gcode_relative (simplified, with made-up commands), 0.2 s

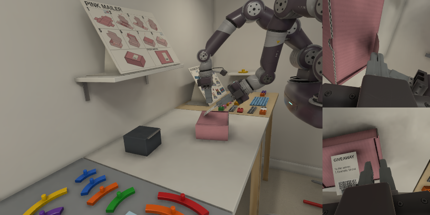R 474 -108 931, -10 -1 -99, 6 -100 1, 16. L 415 -42 931, 83 6 -56, 56 3 83, 0. Base. Camera 300 878 1181, 40 -88 -27, -92 -39 -8

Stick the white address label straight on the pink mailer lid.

T1 G91 G1 X-2.7 Y29.4 Z-11.6 A0.3 B1.5 C0.0 S16.0
T2 G91 G1 X-6.7 Y-2.1 Z-15.0 A-0.4 B0.6 C0.0 S0.0
